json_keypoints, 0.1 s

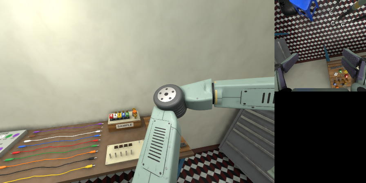R 360 -409 276, 0 0 -100, 0 100 0, 120. Base. Head 1 25. Camera 248 2 573, 91 2 -42, 2 -100 0
{"arm": {"points": [360.3, -409.1, 396.5, 360.2, -479.2, 276.5, 360.2, -339.2, 276.4]}, "base": [0.0, 0.0, 0.000], "head": [0.018, 0.438]}

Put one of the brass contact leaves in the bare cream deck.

{"arm": {"points": [360.4, -409.2, 396.3, 360.3, -479.2, 276.3, 360.4, -339.2, 276.3]}, "base": [13.0, -34.9, 0.047]}
